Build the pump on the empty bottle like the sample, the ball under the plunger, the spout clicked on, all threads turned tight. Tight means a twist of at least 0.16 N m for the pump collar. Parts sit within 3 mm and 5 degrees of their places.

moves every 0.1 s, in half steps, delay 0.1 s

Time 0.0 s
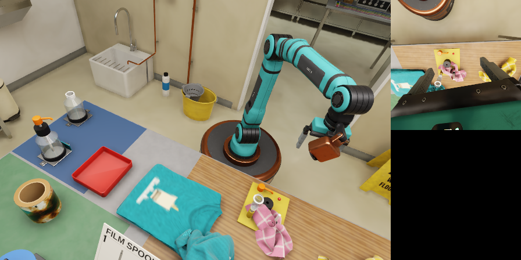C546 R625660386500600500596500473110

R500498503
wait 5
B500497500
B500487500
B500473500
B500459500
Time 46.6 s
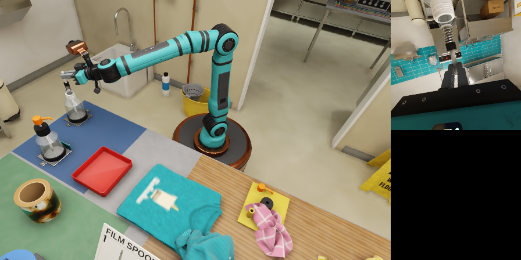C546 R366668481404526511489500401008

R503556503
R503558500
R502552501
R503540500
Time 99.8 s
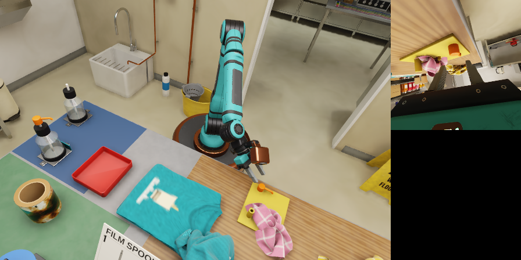C546 R592715391558559444569500572046

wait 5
R499498502
hold
hold
R507514495
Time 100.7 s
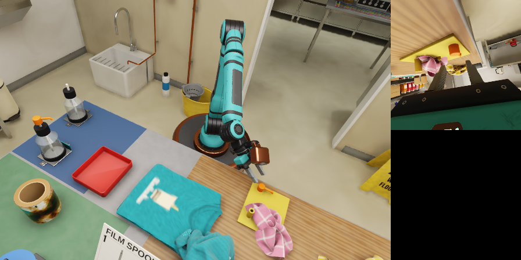C546 R592715391558559444569500572046

R513530490
R518542484
R518542484
R516538487
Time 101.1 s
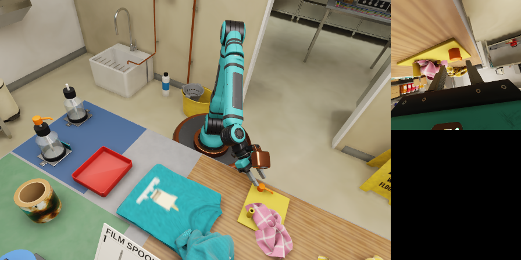C546 R594720389558559444569500572046

R512532492
R511526493
R508522494
R505514497
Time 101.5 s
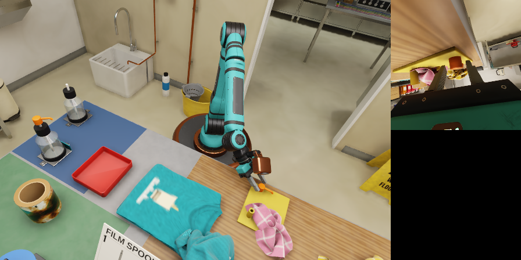C546 R596726387558559444569500572046

hold
hold
R499498502500500500460
R500498500500500500460
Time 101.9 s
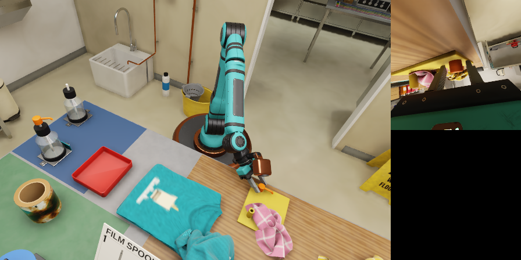C546 R597727387558559444569500572046

R500498500500500500460
hold
R500494503
R497474503
R492452506498502499500
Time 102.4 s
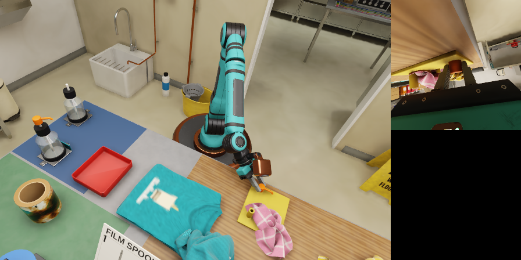C546 R597728386558559444569500572028

R464434514498508499500
R433430527500516500500
R401438537500526500500
R382448544500532500500
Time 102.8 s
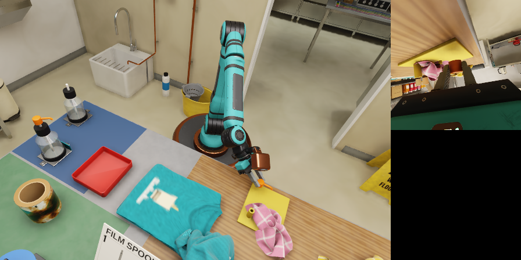C546 R592719388557559442572500570028

R372456549500536500500
R367460550500536500500
R365460551500538503500
R364460550500538503500
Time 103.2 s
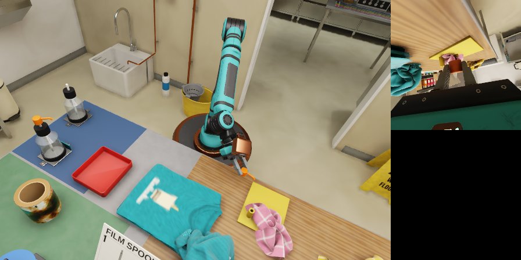C546 R572711396545558433583499555028

R365460551500540503500
R365460551502542501500
R363462552502542501500
R363460552500542503500
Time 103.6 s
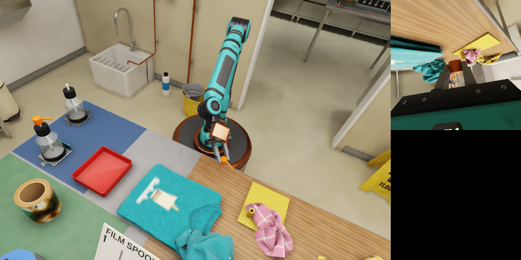C546 R549704404530558424593499536028

R363460552500544503500
R364460553500544503500
R363460555500544500500
R362460556500544500500
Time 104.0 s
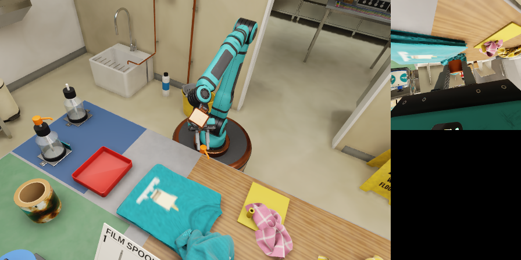C546 R526698412511559420599500513028

R362460556502546501500
R362460556500546503500
R362460556500544503500
R362460556500544503500
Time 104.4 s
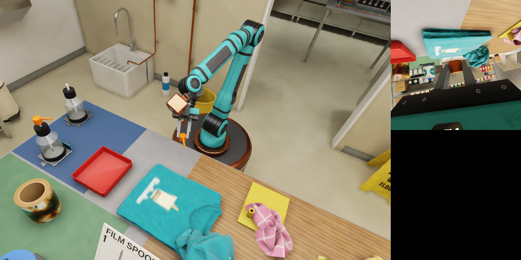C546 R504691421491559420599499488028

R362462556502544501500
R362462559502544501500
R362462559502544501500
R362464559500542503500
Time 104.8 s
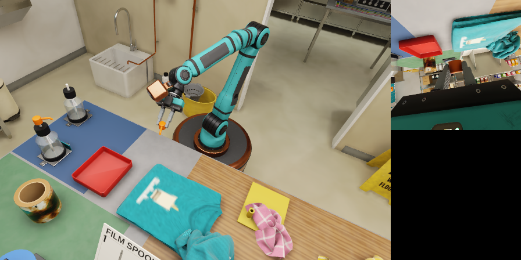C546 R481685431471559424593499464028

R362464559499542502500
R362466562499542502500
R362466562500542500500
R362466562502540501500
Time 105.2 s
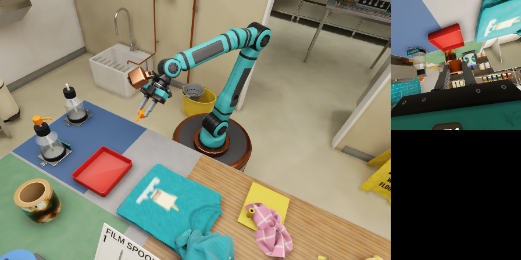C546 R458679440455559433582499443028

R362470562502536501500
R362470562502534501500
R363472560500532503500
R365474561500532503500
